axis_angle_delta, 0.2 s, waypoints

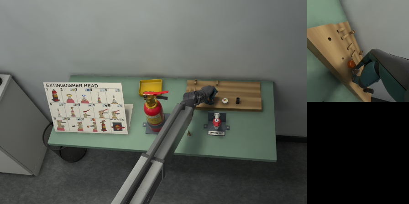R 922 -142 48, 9 -49 -87, 99 16 1, 5, tips 15 32 122, 15 67 123, 6 35 85, -8 31 77, -18 32 69. Base. Camera -26 -353 1557, 48 28 -83, 29 -94 -15

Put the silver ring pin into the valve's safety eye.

position: 0.0 0.0 0.1; gripper: 0.0; thumb: 0.1 0.5 -0.2; index: 0.1 -0.5 -0.1; middle: 0.0 -0.2 -0.4; ring: 0.0 -0.1 -0.4; little: 0.1 -0.1 -0.4
base: 0.0 0.0 0.0
